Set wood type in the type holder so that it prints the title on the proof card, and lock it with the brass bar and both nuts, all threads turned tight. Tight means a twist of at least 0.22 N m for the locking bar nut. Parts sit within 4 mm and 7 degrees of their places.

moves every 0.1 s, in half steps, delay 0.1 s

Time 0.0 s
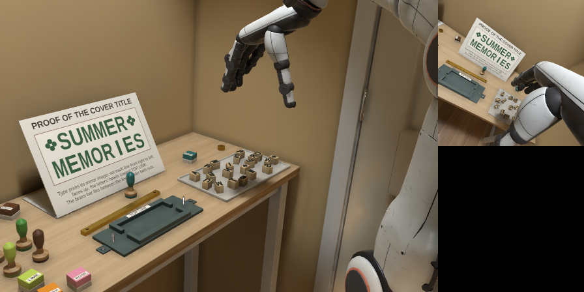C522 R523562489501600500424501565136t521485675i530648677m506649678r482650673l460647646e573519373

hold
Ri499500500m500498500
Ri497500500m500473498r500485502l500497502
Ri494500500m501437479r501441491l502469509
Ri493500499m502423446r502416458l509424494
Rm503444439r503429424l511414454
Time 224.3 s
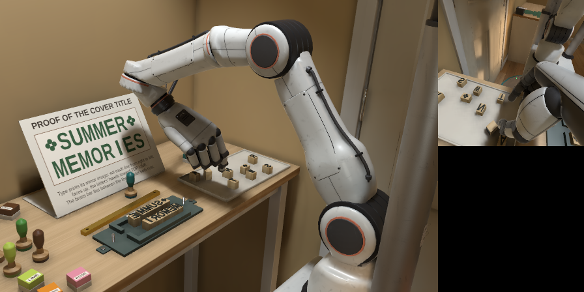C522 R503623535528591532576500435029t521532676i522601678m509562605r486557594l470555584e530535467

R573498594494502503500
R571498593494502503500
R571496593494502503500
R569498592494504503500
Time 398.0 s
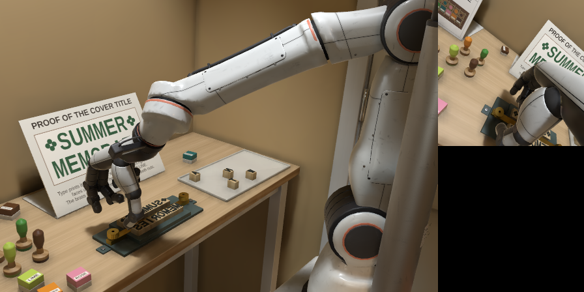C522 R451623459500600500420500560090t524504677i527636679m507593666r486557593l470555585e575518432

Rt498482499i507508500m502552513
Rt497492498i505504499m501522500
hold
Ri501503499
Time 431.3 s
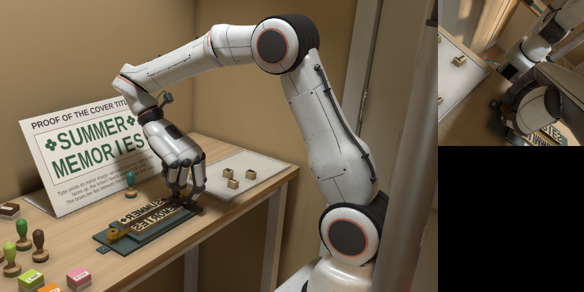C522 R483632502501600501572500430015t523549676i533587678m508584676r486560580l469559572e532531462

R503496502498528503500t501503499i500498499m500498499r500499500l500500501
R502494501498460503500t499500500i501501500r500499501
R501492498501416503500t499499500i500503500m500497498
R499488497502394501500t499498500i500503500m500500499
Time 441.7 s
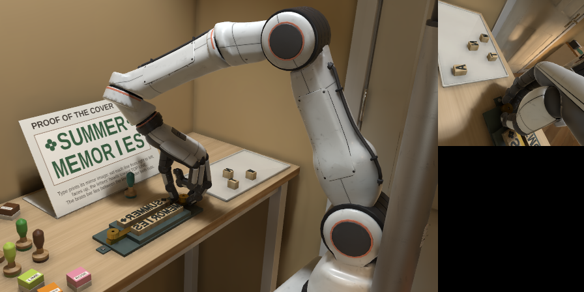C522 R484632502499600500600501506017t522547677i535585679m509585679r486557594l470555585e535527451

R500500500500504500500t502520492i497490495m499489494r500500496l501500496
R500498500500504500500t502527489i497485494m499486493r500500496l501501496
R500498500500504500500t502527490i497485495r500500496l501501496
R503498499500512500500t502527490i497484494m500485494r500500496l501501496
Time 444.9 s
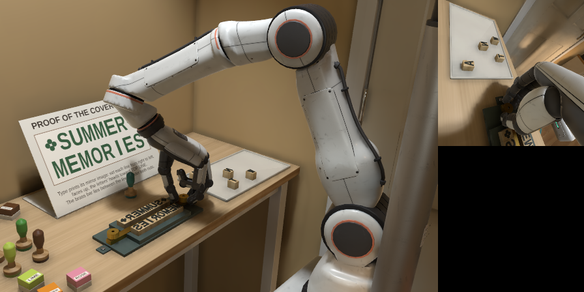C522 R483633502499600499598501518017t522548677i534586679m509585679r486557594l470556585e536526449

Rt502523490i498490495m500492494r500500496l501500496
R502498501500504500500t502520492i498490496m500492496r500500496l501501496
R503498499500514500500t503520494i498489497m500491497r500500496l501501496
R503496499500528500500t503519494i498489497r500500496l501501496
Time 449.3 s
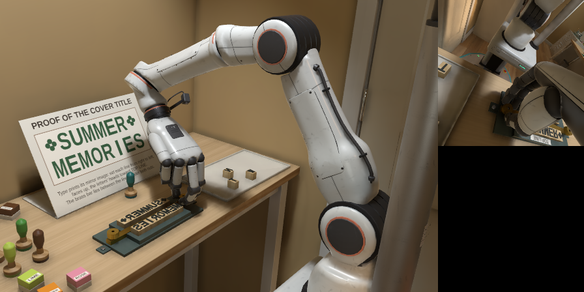C522 R484633502500600500565499424013t513550675i535585678m508584678r486559581l469559573e532532463

R502492501t502498500i500501499m500502499
R502492501t501498500i500501500m500502500
R502494501t501496500i499504500m500504500l501499500
R503496499t503492501i499509500m500509500r500500504l500499502
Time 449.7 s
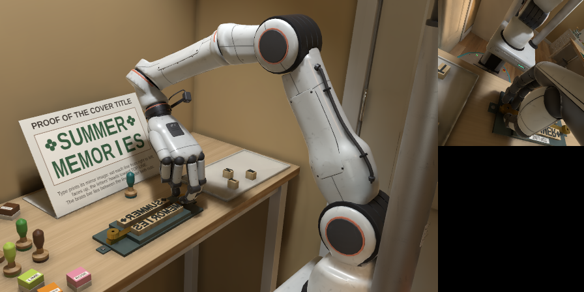C522 R483631502499600500565500424018t515548675i535587678m508587677r486558583l469559575e533531463

Rt505492501m500507500r500499506l501497505
R503498499t505494501i499504500r500499505l501497505
Rt503497501m501501501r500498504l501497504
R503498499500498500500t502500501m501500501r500500506l501500505
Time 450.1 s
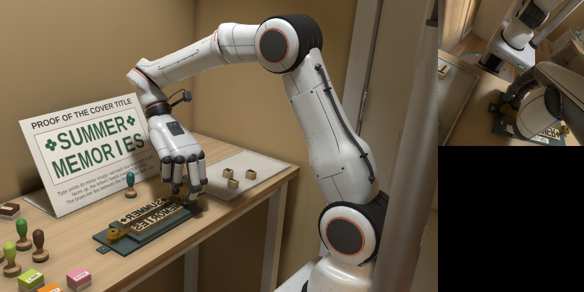C522 R483631502499600500565500424034t520539676i534595678m508595677r486557588l470555580e533531462

R501504498500472500500t501502500r500501505
R501508498502440501500t501507499i499498500m500497499r500502501l500501501
R500506496502412501500t500501500i500498500m500498499r500500501l500500501
R500500496503394499500t501504499i500499500m500497499r500500499
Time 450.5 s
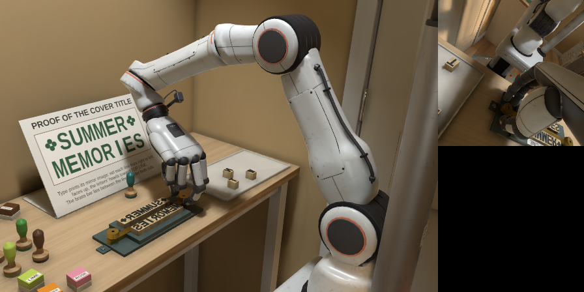C522 R483632502499600500580501440032t521541676i534594678m509594678r486557593l470555584e532531460

R502498497503400499500t500498500m500500501r500500501
R502500497503414499500t500504500i500495500m500494500
R501500498503446499500t500508501i500489500m500489500
Rt500509501i500489500m500488500
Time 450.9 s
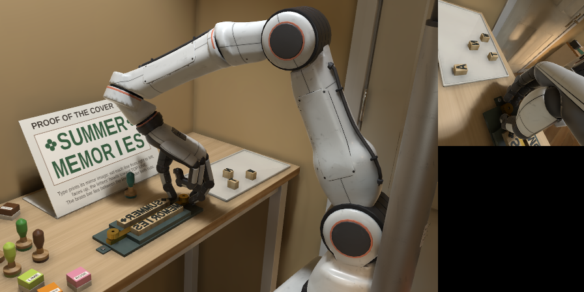C522 R483633502499600499599501515025t521544676i534591678m509590678r486557594l470555584e536526449

Rt500503500i500496500m500499500
R500498500500504500500t501510496i499497498m499496497r500500498l500501498
R500500500t502520492i498492496m499491494r500500496l501501496
R500500500500504500500t503523491i498489496m499488494
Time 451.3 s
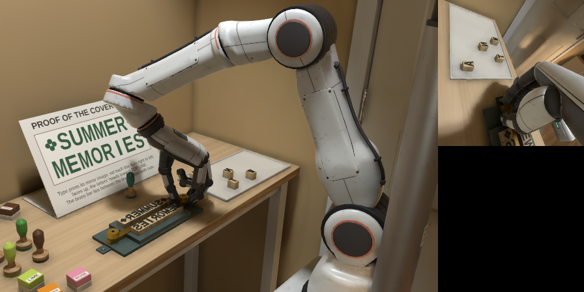C522 R483633502499600499599501517016t521549676i534586678m509586678r486557593l470556583e536526449

R503498499500514500500t503526490i497487495m499487494r500500496l501501496
R503496499500528500500r500500496l501501496
R503498502500554500500t503527490i497484495m500486495r499500496
R503498502500580500500t505527490r499501496l500501497
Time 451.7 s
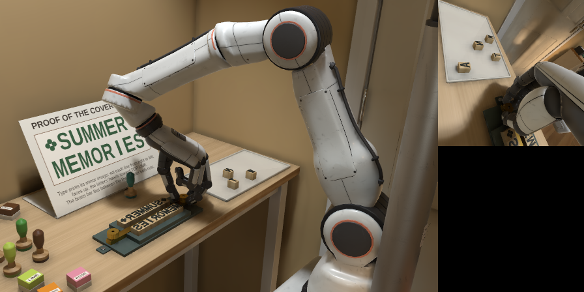C522 R483633502499600500600501501013t519550675i534586677m508584677r486557587l470557578e533528452

R503496502497594501500t508527490m500486494r500501496l500501497
R502498501497596501500
R502498504497580501500t511528490r500501496l500501497
R503496502498554503500t511523492i497488496m499488495r499501498
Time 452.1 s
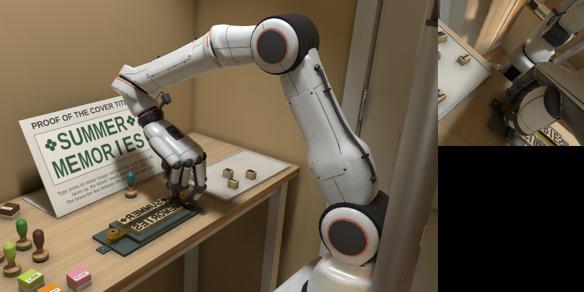C522 R483633502501600500578500437012t514551675i535584678m509584677r486558583l470558575e531532462

R502496501498530503500t506509498i498495499m500495498r499500500l500500499
R502494501t502499500i500501500m501500500r500499502l500499502
R502494501t502498501m500501500
R503492502t502498500i500501499
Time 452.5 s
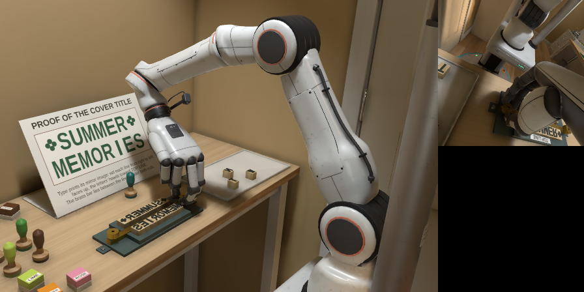C522 R483632502500600499565499424014t513550675i535586678m509585678r486558583l469558574e532532463

R503492502t502498500i500501499m499502499
R502492501t502496500i500504500m500504500r500500501
Rt504491500i499509500m500509499r500499503l501498503
Rt504491501i499507500m500508500l501498506
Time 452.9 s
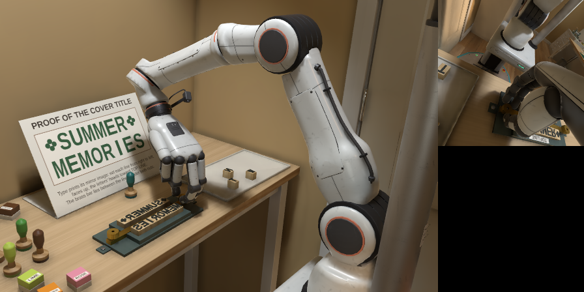C522 R483631502499600499565500424020t515547675i535588678m508588677r486557583l469558575e533531463

Rt504494501i499504500m500504500r500501506l500499505
Rr500500506l500500504
R503498499500498500500t502501501r500500507l501500505
R504500498502474501500t501502500
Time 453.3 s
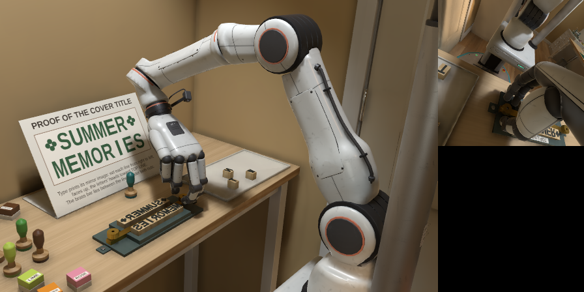C522 R483631502499600499565500424035t520539676i534595678m509595678r486557591l469556582e533531463

R502504497502444501500t501507499i499498500m500498500r500501500l501500501
R500498496503418499500t500501500i500497500r499500500l500500501
R500490496503400499500t501504500i500499500r500500499l500500499
R502488497503394499500t500497500i500499500r500500501l500500501
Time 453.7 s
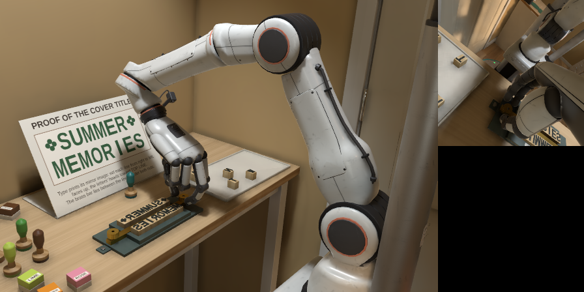C522 R483631502499600500593501463029t521543676i533593678m509593678r486557593l470556584e533529455

R501492498503394499500t500498500
R501494498503394499500
R502496497503394499500
R505500496504396500500
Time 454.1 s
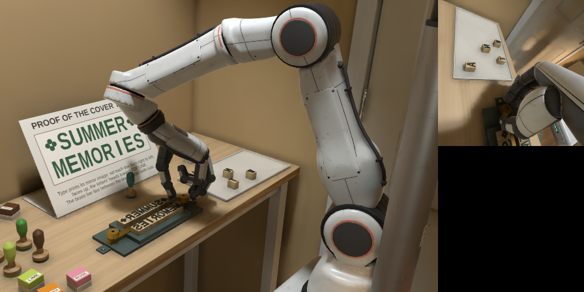C522 R483630502499600499591501542031t521541676i533593678m509593678r486557594l470556585e544522444

R504504498503392502500t500501500i500499500m500499500
R504506498503394502500t500504500i500496500m500496500
R505506499503400502500
R505504499503406502500t500504500i500496500m500496500
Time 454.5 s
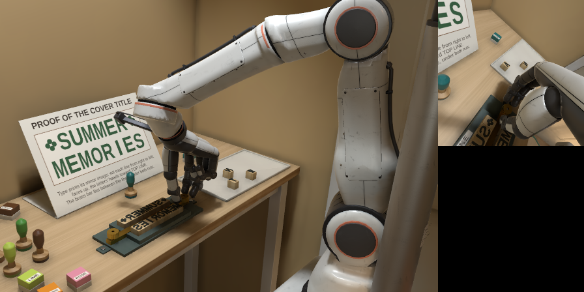C522 R484632501500600499533501594026t521543676i533590678m509590678r486557594l470556585e565518434

R505502499502420504500t500503500i500496500m500496500
R503500499502472504500t500503500i500496500m500496500
R503498499501540503500t500499500i501500500m501500500
R498502499500582500500t500506498i499497498m500498498r500500498l501500498
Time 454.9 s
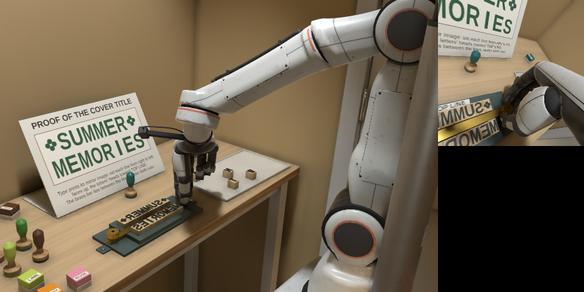C522 R484632501500600499496501600019t521547676i534587678m509586678r486557594l470556585e571518432

R497502501498600499500t501514495i498493497m500495497r500500496l501500496
R497502501498608499500t502518494i498491497m499492496r500500496
R496502502498612496500t506521494i498490497m499492497r500500496l501501496
R494502503497618498500t512520494i498489497r500500496l501501496
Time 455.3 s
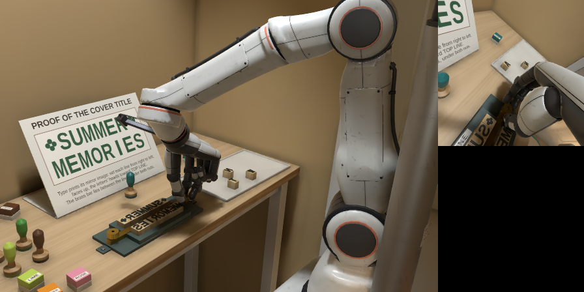C522 R484632501498600500558501581015t513549674i533586677m509584676r486557590l470556582e555519438

R494500506497616498500t514516496i498487497r500500496
R499502506497616498500t514513497i498487496r500501496l500501497
R498504508498618499500t511511497i498490497m501498500r499501496l500501497
R501508507496616500500t509507499i498491497r499501496l500501497
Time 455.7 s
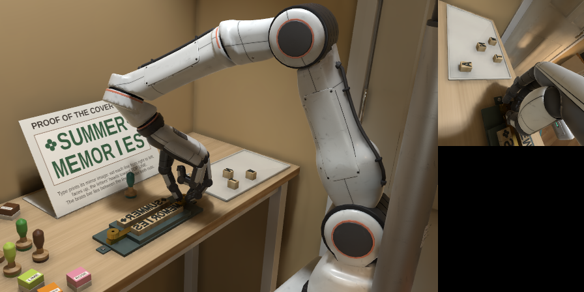C522 R483631501499600501600501495006t513557673i534586678m508581675r486557585l470557577e533528453

R502510508496618500500t508502500i498493498m500499500r499501496l500501497
R502510508497608501500t508499501i499493498m500498500l500501497
R503510506497596501500t509497502i499494498m500499500r500502498l500501498
R505508507t509495503i499495499m500501500r500501500
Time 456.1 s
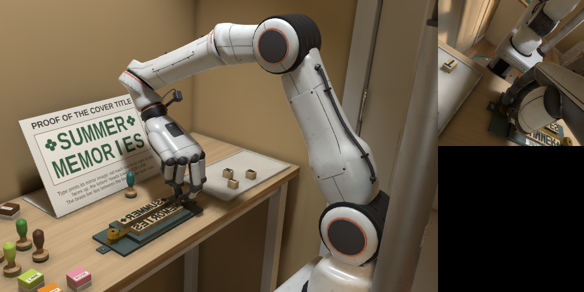C522 R483631501500600500562500422000t513562671i534586678m508580676r486558581l469559573e534531463

R506506506499478502500t508489504i499500499m500505501r500499503l500500503
R503504502501424503500t507482505i499505500m500510502r500498507l501497506
R502500501502394501500t506480505i500507500m500511502r500497508l501497507
R502498501503386499500t505479505i500507501r500499504
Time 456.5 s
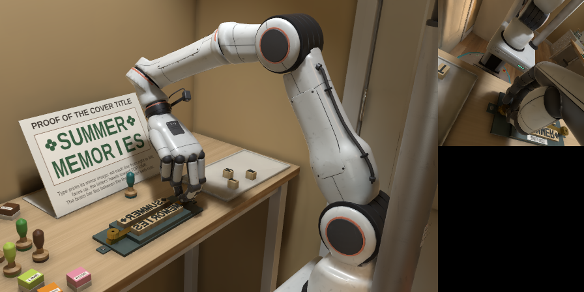C522 R483631502498600499573501431008t517557672i534587677m509585677r486558584l469558576e533531461

R501494498503384499500t503490502i500503500r500500503
R502492497503380499500t501498500i500501500r500500503l500500502
R502494497505382499500l500500502
R504498498504384500500t499502500r500500503l500500502
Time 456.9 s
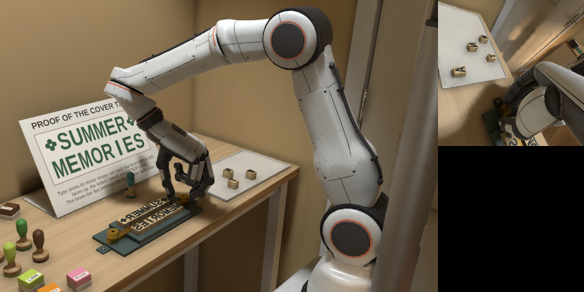C522 R483630502499600499597502523033t522539677i534593678m509593678r486556590l469556581e540524446

R504504498504382500500r500500503l501500502
R504506498503388502500t500504500i500496500m500495500r500501503l501499503
R504506498503394502500t500505500
R504506498503400502500t500505500i500496500m500495500
